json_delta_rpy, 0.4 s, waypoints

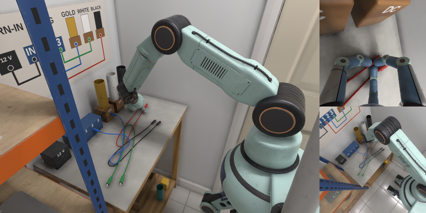R 569 -221 8, 16 -61 -77, -74 -59 32, 7, tips 0 -11 133, 10 5 133, -9 8 132. Base. Camera 92 530 627, 35 -74 -57, -91 -42 0

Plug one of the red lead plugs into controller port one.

{"arm": {"position": {"x": 0.8, "y": -1.8, "z": 2.0}, "rotation": {"roll": 0.1, "pitch": 0.1, "yaw": 0.5}, "grip": 0.00, "thumb": {"thumb_x": 0.0, "thumb_y": 5.4, "thumb_z": -3.2}, "index": {"index_x": -6.2, "index_y": -2.7, "index_z": -3.8}, "middle": {"middle_x": 3.4, "middle_y": -4.8, "middle_z": -3.4}}, "base": {"forward": -0.3, "left": 0.4, "turn_left": 0.0}}
